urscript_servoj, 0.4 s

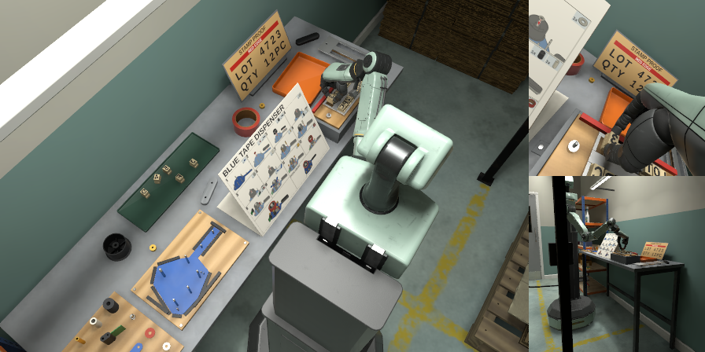R joints -24 39 80 33 -97 -50, 620 377 978, 0 2 -100, 8 100 2, 7, tips 21 37 148, 21 73 150, 8 54 75, -14 52 68. Torso joints 651. Base. Camera -392 -62 2296, 40 30 -87, 57 -82 -2
servoj([-0.4234, 0.6778, 1.3990, 0.5790, -1.6885, -0.8787])
rq_move(239)
set_thumb([0.021, 0.037, 0.148])
set_index([0.021, 0.073, 0.150])
set_middle([0.008, 0.054, 0.075])
set_ring([-0.014, 0.052, 0.068])
set_torso([0.651])
set_base([0.000, 0.000, 0.0000])

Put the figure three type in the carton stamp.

servoj([-0.4246, 0.6647, 1.3947, 0.5741, -1.6688, -0.8895])
rq_move(255)
set_thumb([0.022, 0.050, 0.145])
set_index([0.023, 0.061, 0.146])
set_middle([0.008, 0.053, 0.076])
